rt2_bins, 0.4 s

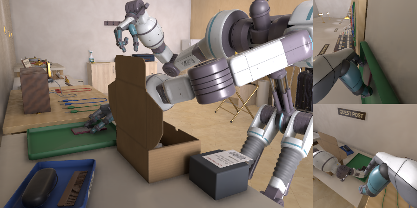R 425 -508 361, -5 38 -92, 100 1 -5, 28, tips 22 25 153, 22 91 154, 9 55 93. L 669 -456 19, 81 -12 -57, 13 99 -3, 54, tips 20 -7 153, 22 -109 155, 8 -54 93. Base. Camera 1106 615 387, -59 -78 -23, -80 60 0

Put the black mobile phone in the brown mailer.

0 128 128 128 128 128 128 197 128 128 128 128 128 128 128 128 128 128 128 128 128 128 128 140 129 128 128 128 128 128 128 128 128 128 128 128
